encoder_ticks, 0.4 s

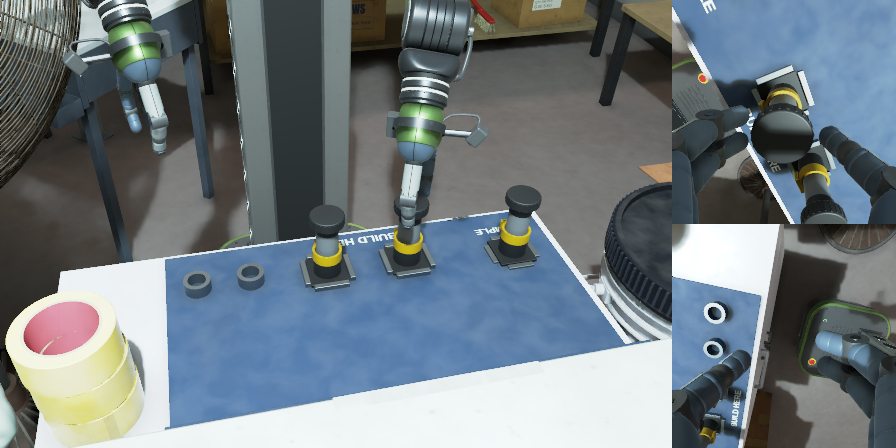R joints 16 -17 115 23 -65 143, 411 -275 197, 0 0 -100, -96 -30 0, 51, tips 0 -35 145, 12 33 146, -12 34 147. L joints -18 6 79 8 -46 167, 538 64 116, 0 0 -100, 89 -45 0, 56, tips 0 37 145, 12 -35 146, -12 -36 147. Torso joints 821. Base. Camera 1228 -201 663, -76 17 -63, 22 98 0
2230,1855,3361,2308,1309,3679,51,0,-35,145,12,33,146,-12,34,147,1847,2114,2950,2140,1528,3951,56,0,37,145,12,-35,146,-12,-36,147,821,0,0,2048

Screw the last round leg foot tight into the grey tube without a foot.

2230,1855,3362,2308,1309,3679,52,0,-35,146,12,33,146,-12,34,147,1846,2114,2948,2138,1528,3953,44,0,31,145,12,-29,146,-12,-29,147,821,0,0,2048
